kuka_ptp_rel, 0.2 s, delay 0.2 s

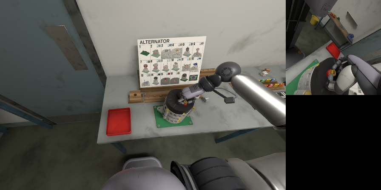R joints 151 90 38 119 -54 -80 -61, 353 -232 195, 0 -1 -100, 2 100 -1, 8, tips 14 24 90, 15 52 91, 6 37 56, -8 34 50. Torso joints 813. Base. Head -6 54. Camera 122 -10 616, 58 -6 -81, -10 -100 0

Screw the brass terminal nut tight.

PTP_REL {A1 -1.30, A2 -2.48, A3 0.41, A4 -1.15, A5 0.69, A6 -2.54, A7 -5.99}
GRIP(3.0)
SET_thumb({thumb_x 1.0, thumb_y 5.4, thumb_z 1.0})
SET_index({index_x -0.1, index_y -4.8, index_z 1.0})
SET_middle({middle_x -1.0, middle_y 0.0, middle_z 7.6})
SET_ring({ring_x -1.0, ring_y 0.0, ring_z 4.9})
